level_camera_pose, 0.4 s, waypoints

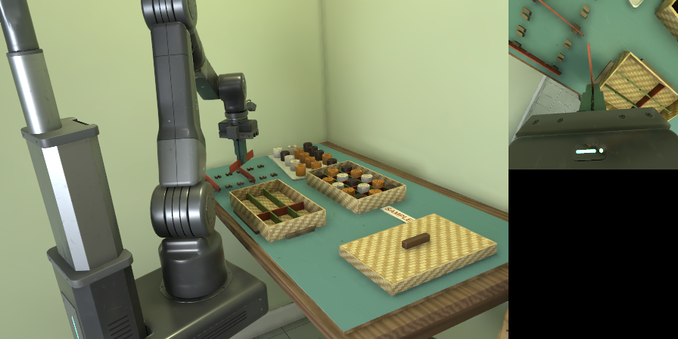R -81 422 1263, 0 100 0, 90 0 -43, 2. Base. Camera 554, -3 34 94, 100 10 0
R480606566500600500590500457002 B500500500

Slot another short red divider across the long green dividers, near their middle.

R490606549500600500564500423000
